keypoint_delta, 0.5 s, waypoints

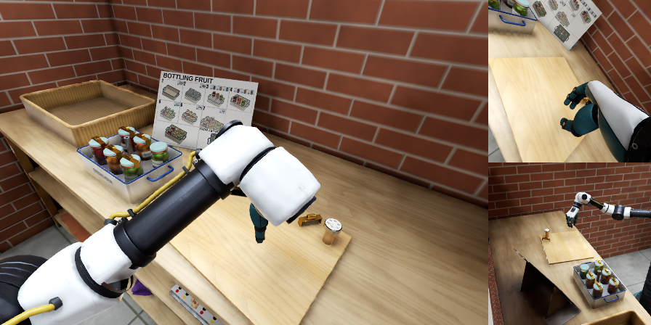R 48 376 320, 0 100 0, 12 0 99, 26, tips 15 26 124, 24 68 125, 6 68 125, -10 40 66, -22 39 59. Base. Camera 525, 2 56 83, 100 -4 0

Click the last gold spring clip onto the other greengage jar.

R500501499500499496501499505t500500500i500500500m500500500r500500499l500500500 B491460524
